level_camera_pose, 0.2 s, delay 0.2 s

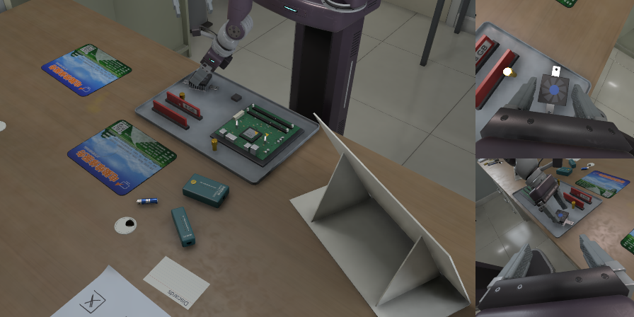R -138 845 1554, 21 59 -78, -96 -2 -27, 94. L -113 949 1358, -52 83 18, 33 0 95, 70. Base. Camera 1002, 0 69 72, 100 0 0
R465711638521559422404498473094 L472737590448583518533500595070 B500500500

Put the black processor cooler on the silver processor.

L472741590448583518533500595070
